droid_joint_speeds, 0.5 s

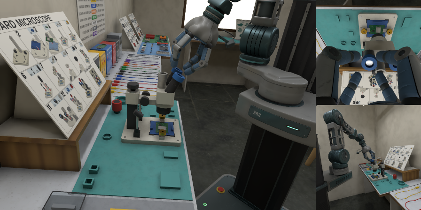R joints 116 -122 -10 128 27 41 -18, 320 -243 1030, 31 -32 -90, 95 8 30, 51, tips 0 -35 157, 34 0 158, 0 35 157, -35 0 158. Torso joints 590. Base. Camera 868 204 1215, -64 -63 -43, -72 69 7

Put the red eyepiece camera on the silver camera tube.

[0.03, 0.72, 0.08, -0.27, -0.36, 0.04, -0.48, 0.68, 0.000, 0.000, 0.000, 0.000, 0.000, 0.000, 0.000, 0.000, 0.000, 0.000, 0.000, 0.000, 0.000, 0.000, 0.000, 0.000]
